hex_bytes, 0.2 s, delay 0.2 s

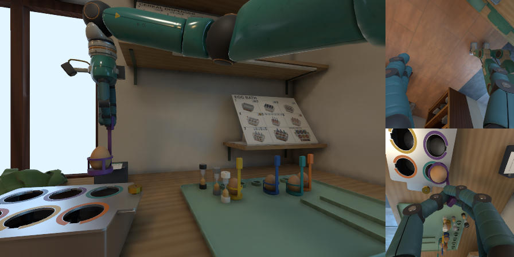R -211 -21 397, 1 100 9, -39 -8 92, 0, tips 0 -8 144, 12 -2 142, -12 10 147. L -429 -12 -330, 0 100 0, 70 0 72, 126, tips 0 75 145, 12 -74 147, -12 -74 147. Base. Head -46 0. Camera 230, 0 0 100, 100 0 0

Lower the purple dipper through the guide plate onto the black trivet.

8A983B8A37FC824710FFF800800800800800800800800800800800800800800800000800800800800800800800800800800800800800800
